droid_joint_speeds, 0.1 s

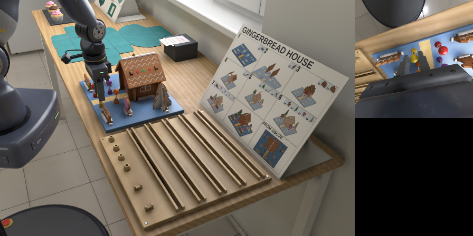R joints -53 38 116 -1 25 23, 255 254 47, 0 0 -100, -51 86 -1, 26. Torso joints 521. Base. Camera 578 -691 620, -6 82 -57, 100 8 1

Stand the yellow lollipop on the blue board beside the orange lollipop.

[0.00, -0.27, 0.01, 0.01, 0.25, -0.01, 0.76, 0.000, 0.000, 0.000, 0.00]
